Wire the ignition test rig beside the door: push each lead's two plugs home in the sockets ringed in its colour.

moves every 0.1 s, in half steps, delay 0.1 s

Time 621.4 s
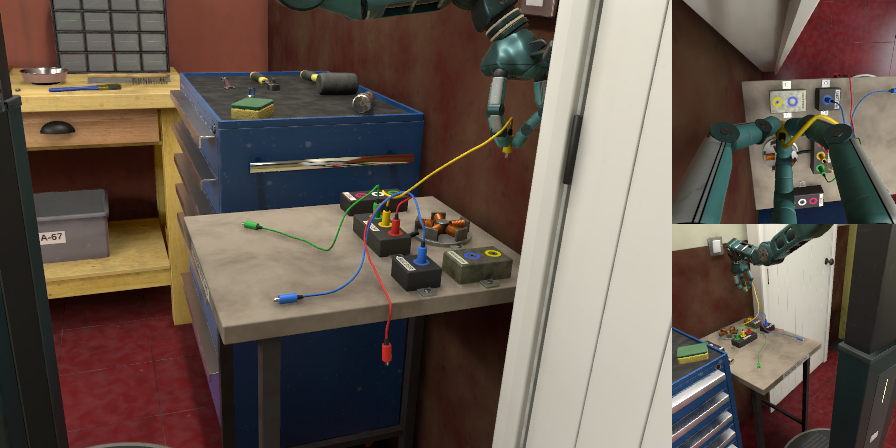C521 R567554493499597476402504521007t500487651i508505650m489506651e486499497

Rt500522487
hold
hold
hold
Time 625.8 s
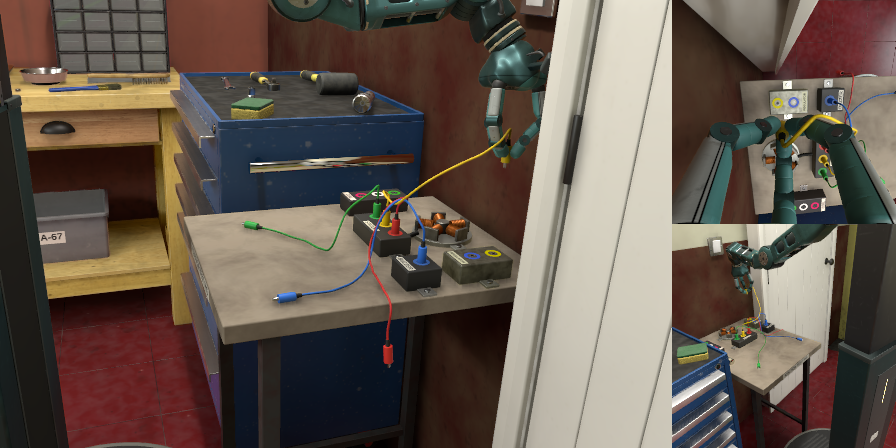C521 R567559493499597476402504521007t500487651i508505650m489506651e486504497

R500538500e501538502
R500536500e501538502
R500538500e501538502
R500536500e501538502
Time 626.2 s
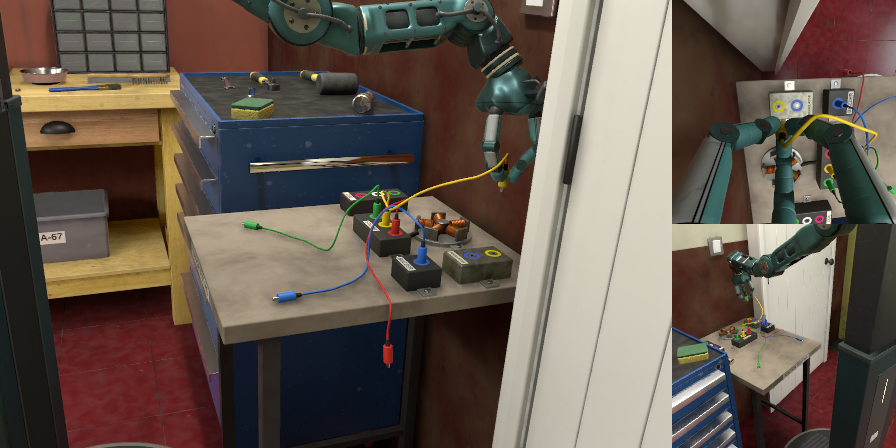C521 R567569493499597476402504521007t500487651i508505650m489506651e486512497

R500536500e500538500
R500538500e500538500
R500538500e501538502
R500538500e501538502
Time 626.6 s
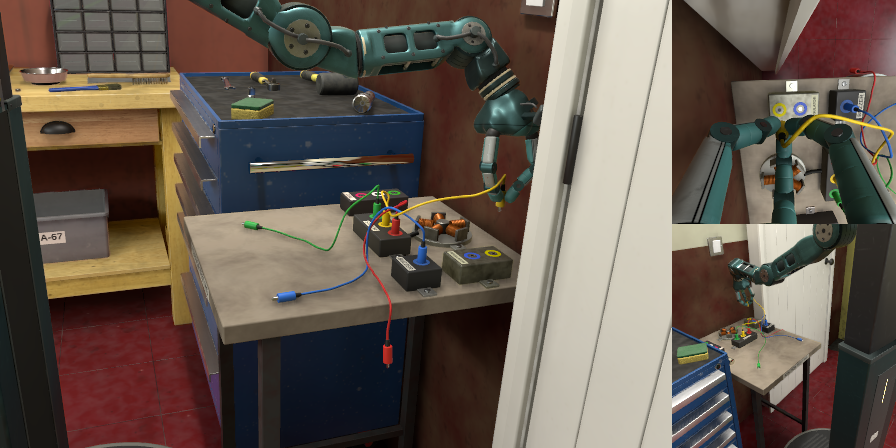C521 R567577493499597476402504521007t500487651i508505650m489506651e486520497

R500536500e500538500
R500536500e500538500
R500534500e500538500
R500526500e500538500
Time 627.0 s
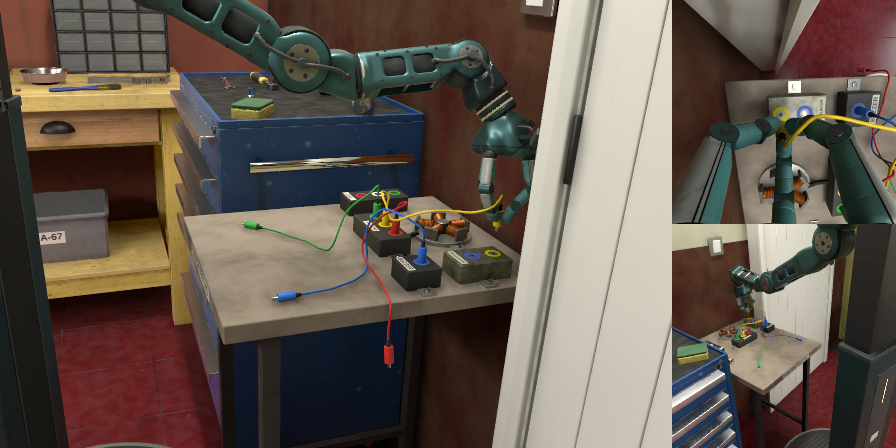C521 R567586493499597476402504521007t500487651i508505650m489506651e486529497

Re500524500
R500502500
hold
hold
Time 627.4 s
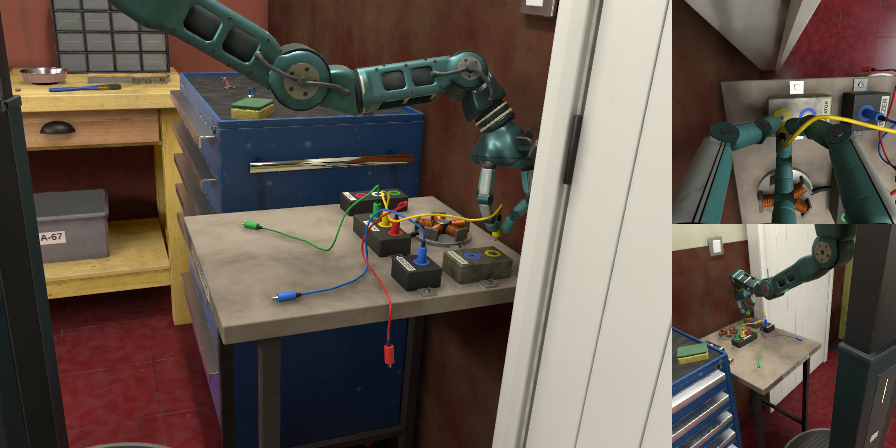C521 R568589493499597476402504520007t500487651i508505650m489506651e486534497

hold
hold
R497516497508500498500
R494530493514500496500
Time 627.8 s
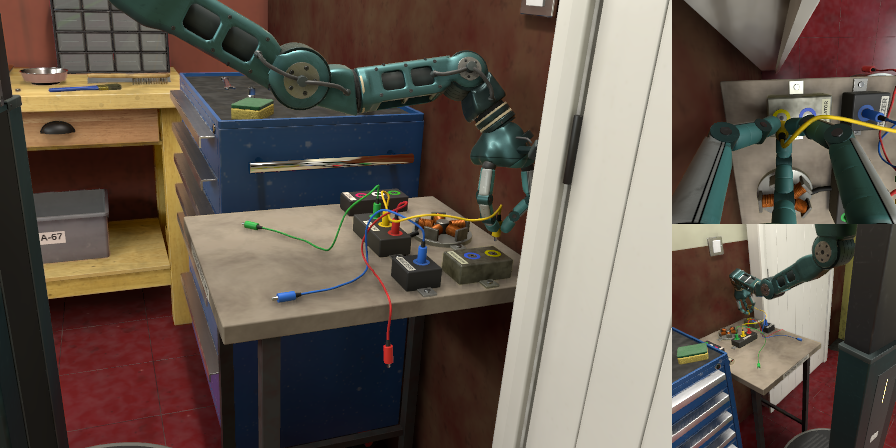C521 R567589493499597476402504521007t500487651i508505650m489506651e486534497

R496528493510500497500
R500516498
R500512500
R500512500
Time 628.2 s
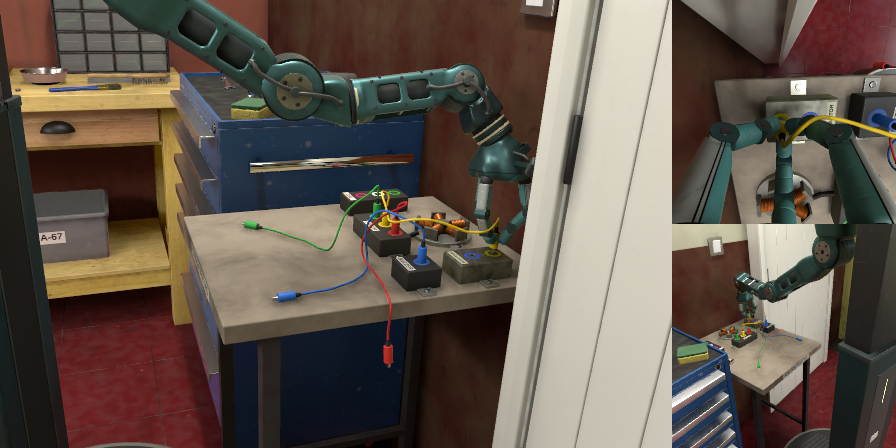C521 R567594492500599483402504521007t500487651i508505650m489506651e484538495

R498512501
R498518499t500525484i473485478m529483476
R498520499t500528482i470483474m532481472
R498524499t500530479i468481470m535480468
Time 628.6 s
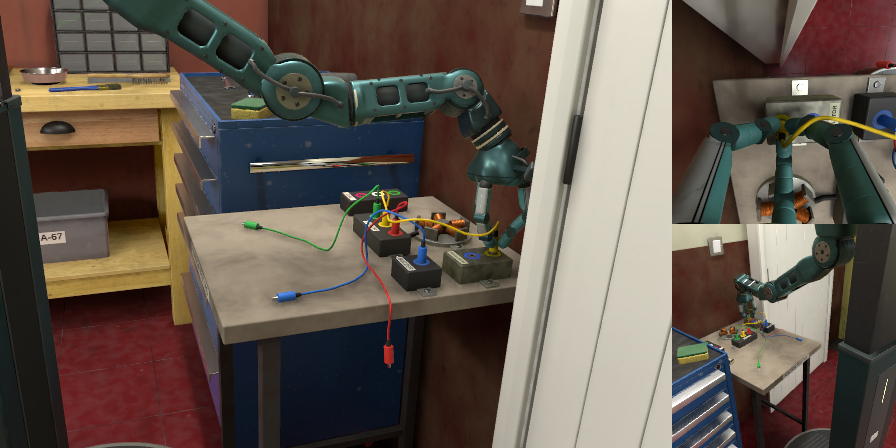C521 R567596492501598483402505521007t500487651i508505650m489506651e484538495

R496526499
R496526499
hold
R496526499
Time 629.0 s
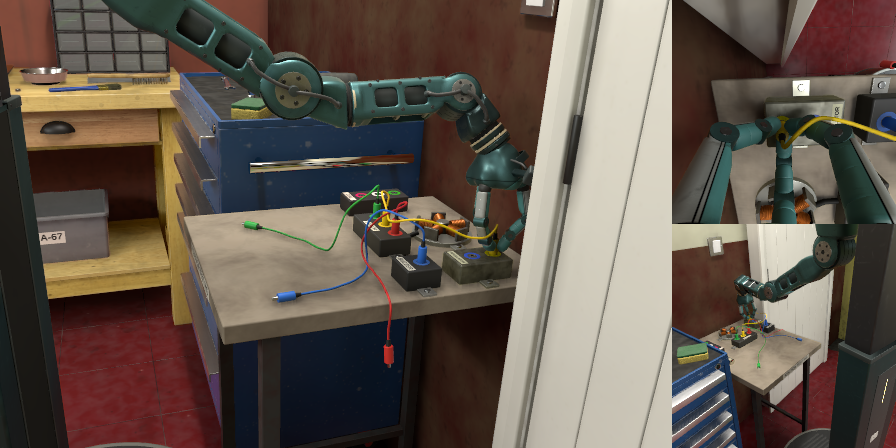C521 R567597492502598483402506521006t500487651i508505649m489506650e484537495

hold
hold
R498512499
R499500498
R500500500
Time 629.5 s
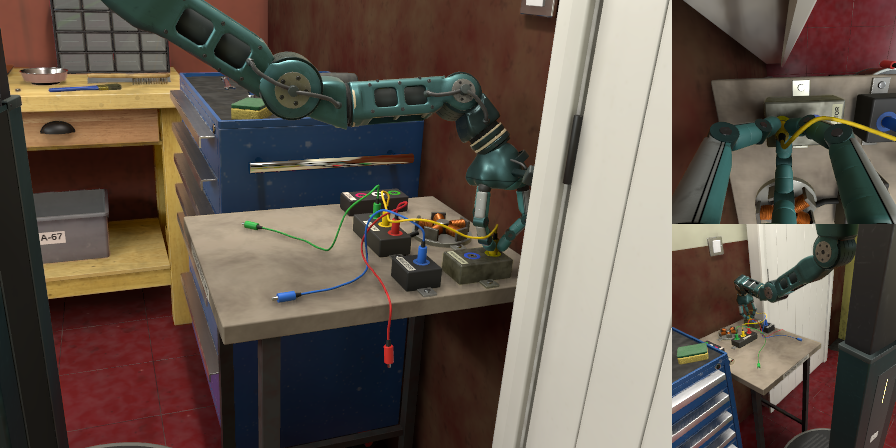C521 R567597492502599483402505521007t500487651i508505649m489506650e484537495

hold
hold
R500500500t500526482i472484475m531482473
Rt500510493i488493490m515491489
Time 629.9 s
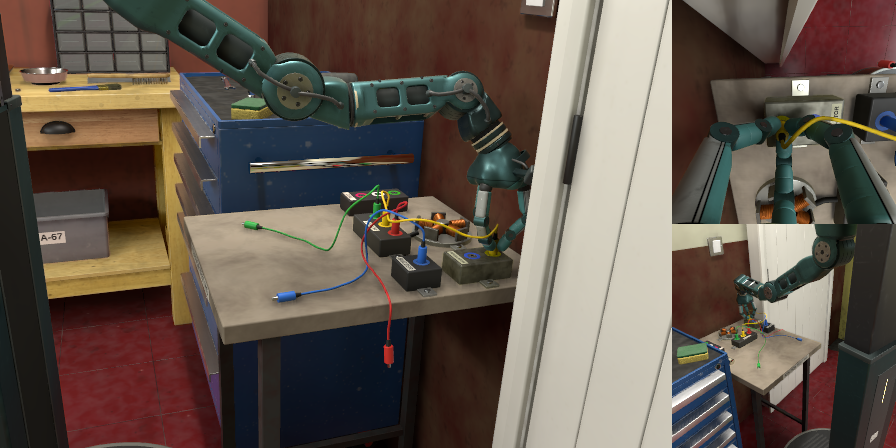C521 R567597492501599483402504521007t500487651i508505649m489506650e484537495

R500498500t500491500i509505501m494504500
Rt500484502i517510503m486508502
Rt500483502i519511504m483510502
Ri518510503m487507502
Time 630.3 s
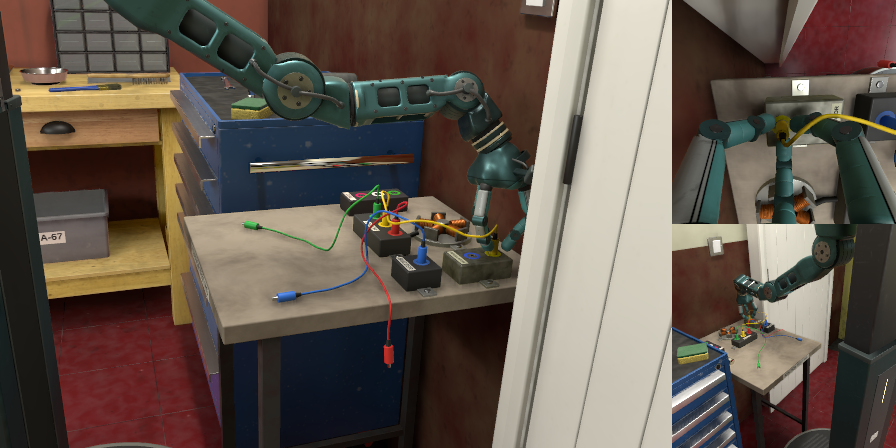C521 R567597493500598483402504521027t500476652i517510651m482511651e484537495

Rt500497501i513507502m495503501
Rt500501500
Rm501499500
R500500498i501501500
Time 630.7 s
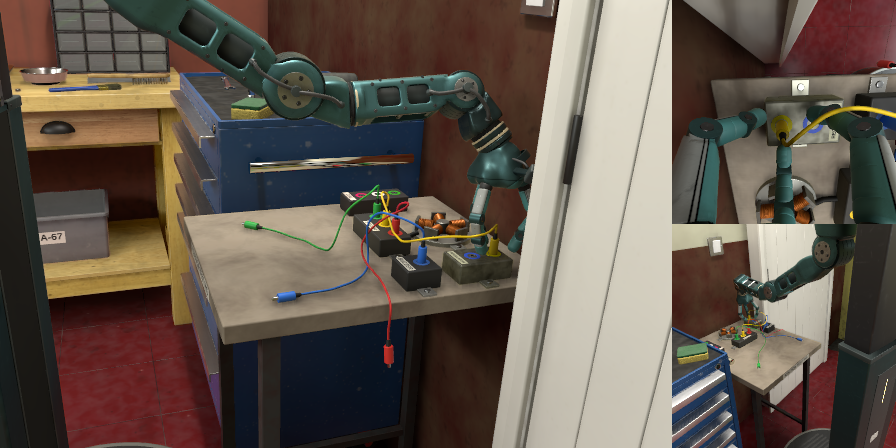C521 R567596493500598483402504521048t500470653i532518653m473515653e484537495

R498492499500502500500i499499500
R498482499i497498500
R498468500501506498500i496498499
R498452499501510498500i496498499
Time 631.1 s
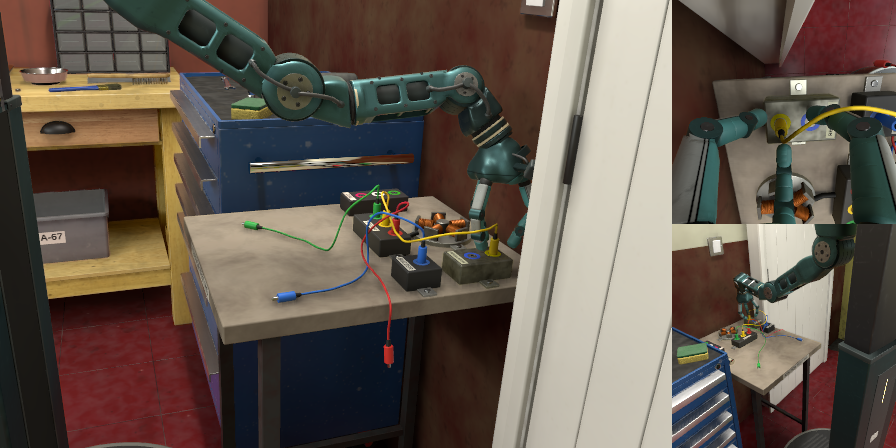C521 R567594492500599483403504522046t500470653i530518653m474515652e484538495

R491438496501516498500i497498499
R483428490501526498500i497498500
R471438483503532497500
R461458475506534498500
